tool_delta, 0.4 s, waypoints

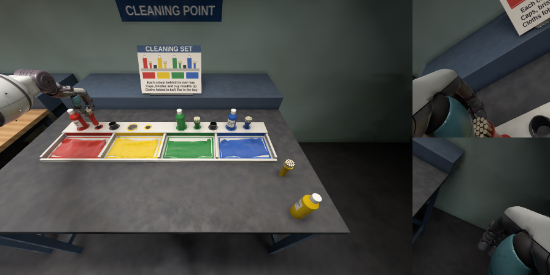R 746 377 224, 0 100 0, 20 0 98, 56, tips 22 20 153, 30 96 155, 6 96 154. L -651 478 671, -1 100 0, 11 0 -99, 29, tips 22 -32 153, 30 -81 154, 6 -82 154. Base. Head 0 46. Camera 636, 0 72 70, 100 0 0

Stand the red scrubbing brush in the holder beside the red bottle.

R500500500500500500499t500500500i500499500 L502498510500500500485t501490497i500507498m500505498 B500500500 E500500
